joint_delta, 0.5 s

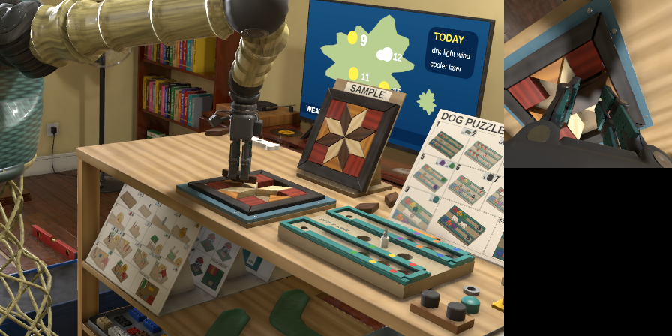R joints 137 70 24 127 -91 -65 -79, 539 -405 972, 0 0 -100, 79 61 0, 37. Torso joints 745. Base. Camera -740 -1576 1486, 72 64 -28, 67 -73 7

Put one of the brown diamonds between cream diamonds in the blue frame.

R493497499500492504505490 B500500500
